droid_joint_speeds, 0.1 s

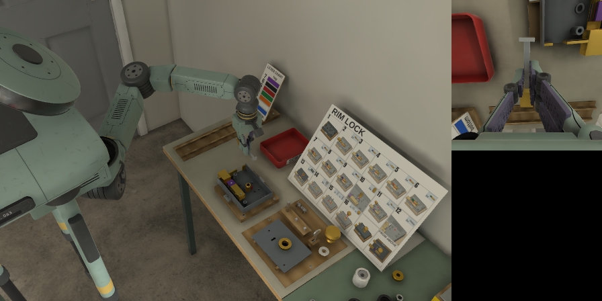R joints -46 103 83 104 76 93 42, 709 -66 80, 0 0 -100, -98 19 -1, 7. Torso joints 545. Base. Camera 21 -814 1106, 43 55 -72, 77 -63 -1

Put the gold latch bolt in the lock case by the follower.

[0.14, 0.15, -0.11, 0.35, -0.16, -0.05, -0.70, 1.00, 0.000, 0.000, 0.000, 0.00]
